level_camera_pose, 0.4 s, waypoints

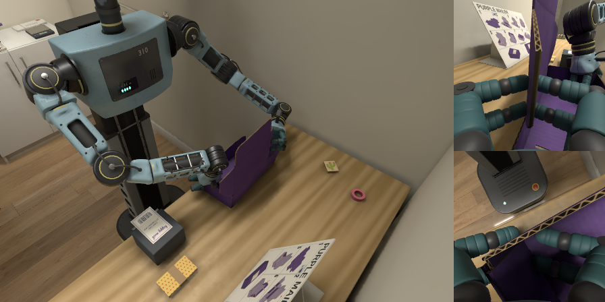R -85 857 682, -22 93 28, 92 11 37, 15, tips 19 -17 107, 19 14 103, -19 10 104, -19 -18 106. L 152 736 758, -34 2 -94, -94 -4 34, 0, tips 19 7 108, 19 -6 107, -19 -7 108, -19 5 107. Base. Camera 865, 0 70 71, 100 0 0
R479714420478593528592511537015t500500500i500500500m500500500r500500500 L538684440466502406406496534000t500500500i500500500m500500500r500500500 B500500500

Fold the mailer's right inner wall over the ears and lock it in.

R478718421476592530591511539027t500497502i500508506m500513506r500497503 L538685439466502406406494534000t500491492i500512492m500513491r500487486
